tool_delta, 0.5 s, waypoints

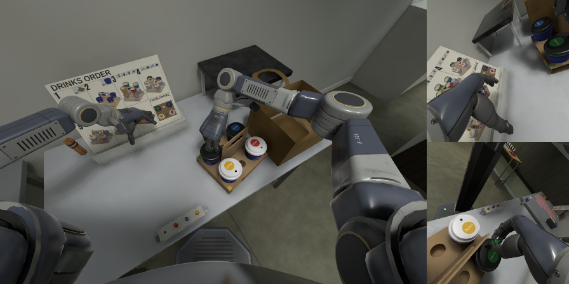R 11 527 341, 0 100 0, -51 0 -86, 3, tips 15 38 125, 24 57 126, 5 56 125, -10 43 56, -22 42 51. L -278 516 396, 0 100 0, -48 0 -88, 96, tips 15 12 123, 24 -106 124, 6 -106 125, -10 -40 66, -21 -39 60. Base. Head 0 56. Camera 720, 0 83 56, 100 0 0

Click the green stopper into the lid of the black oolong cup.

R498497513492494500497t501513496i499493498m500493496r500500500l500500500 L500500500t500500500i500500500m500500500r500500500l500500500 B500500500
